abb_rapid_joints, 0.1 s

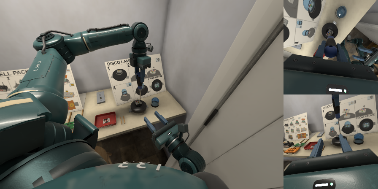R joints 6 9 -50 119 36 -28 -22, 344 154 140, 41 91 0, 91 -41 0, 50. L joints 113 56 -100 96 104 -97 -159, 464 299 237, -1 -1 -100, -33 -95 1, 33. Torso joints 408. Base. Head 33 40. Camera 100 46 495, 64 42 -64, 55 -83 0
T_ROB_R: MoveAbsJ [6.0,8.7,-49.9,119.0,35.8,-27.8,-21.7], vmax, fine, tool0;
T_ROB_R: g_MoveTo 49.8;
T_ROB_L: MoveAbsJ [112.7,56.2,-100.4,96.4,104.0,-97.2,-159.1], vmax, fine, tool0;
T_ROB_L: g_MoveTo 32.5;
Set_torso [407.9];
Set_base [0.0,0.0,0.0];
Set_head [33.4,40.1];

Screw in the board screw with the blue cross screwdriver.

T_ROB_R: MoveAbsJ [5.9,8.7,-49.9,119.1,35.7,-27.9,-21.7], vmax, fine, tool0;
T_ROB_L: MoveAbsJ [113.1,55.8,-100.2,96.1,104.2,-98.2,-157.4], vmax, fine, tool0;
T_ROB_L: g_MoveTo 0.2;
